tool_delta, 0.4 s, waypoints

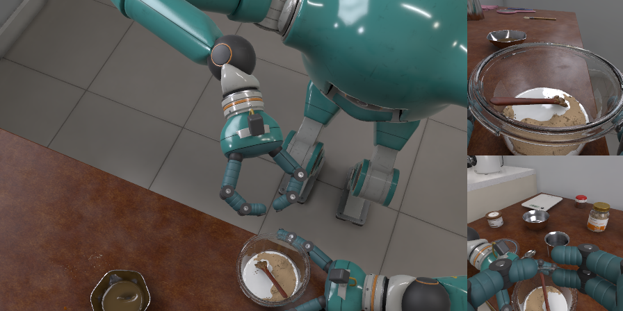R 61 710 280, 24 31 -92, -97 -3 -26, 12, tips 0 -16 129, 12 13 130, -12 13 130. L 81 880 236, -92 31 25, 26 0 97, 126, tips 0 75 146, 12 -74 146, -12 -74 147. Camera 918, 1 89 47, 100 -1 0

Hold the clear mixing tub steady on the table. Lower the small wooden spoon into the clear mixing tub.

R500500500500500500501t500500500i500500500m500500500 L493502418t500500500i500500500m500500501
